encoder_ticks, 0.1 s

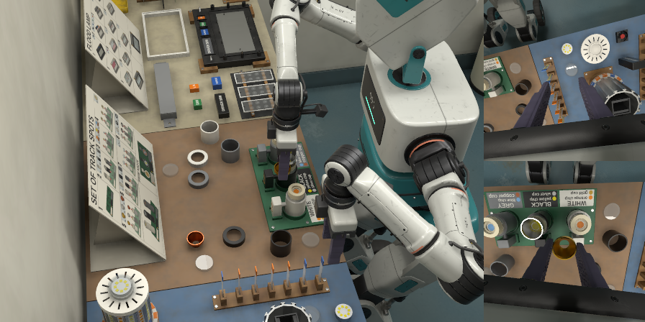R joints 119 6 -104 99 -63 77 -89, 366 35 150, 1 0 -100, 9 100 0, 43. L joints 146 78 -110 117 -63 115 -137, 311 370 267, 0 0 -100, 0 100 0, 55. Torso joints 278. Base. Camera 571 1162 1422, -6 -67 -74, -100 9 0
3404,2120,865,3173,1335,2921,1032,43,3706,2932,798,3374,1333,3359,486,55,278,0,0,2048

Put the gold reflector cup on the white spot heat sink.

3408,2067,886,3176,1344,2909,1089,41,3706,2931,798,3374,1333,3358,486,55,278,0,0,2048
